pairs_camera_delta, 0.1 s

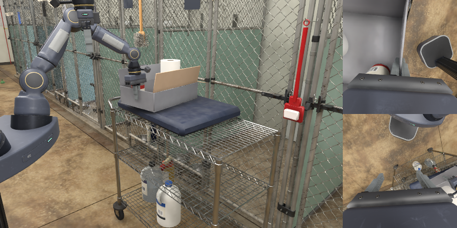R -280 -227 921, 3 94 34, -30 -31 90, 92. L -178 -88 1418, 7 97 24, -64 23 -73, 4. Camera 1371, 0 -95 -33

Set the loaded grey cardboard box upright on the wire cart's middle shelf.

R: position x=+11 y=+20 z=-8 rotation rx=+0.2 ry=-8.5 rz=-4.0 grip=-6 | L: position x=+16 y=+12 z=-39 rotation rx=+0.0 ry=-4.5 rz=-1.0 grip=-4
